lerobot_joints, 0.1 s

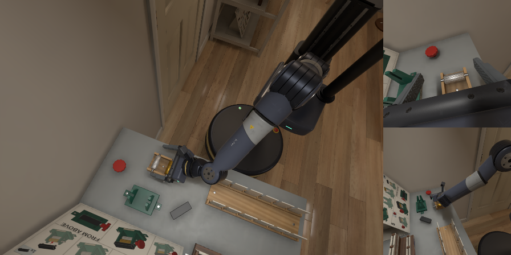R joints 10 62 68 -78 52 -61, 647 -274 103, 22 -82 -53, -97 -26 0, 104. Torso joints 509. Camera 782 -117 859, -38 -17 -91, -57 82 9
{"j1.pos": 9.6, "j2.pos": 62.1, "j3.pos": 68.3, "j4.pos": -77.6, "j5.pos": 52.4, "j6.pos": -61.0, "grip.pos": 95, "t1.pos": 509.4}

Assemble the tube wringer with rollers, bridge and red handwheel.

{"j1.pos": 10.0, "j2.pos": 63.6, "j3.pos": 68.0, "j4.pos": -78.7, "j5.pos": 51.9, "j6.pos": -59.6, "grip.pos": 95, "t1.pos": 509.4}
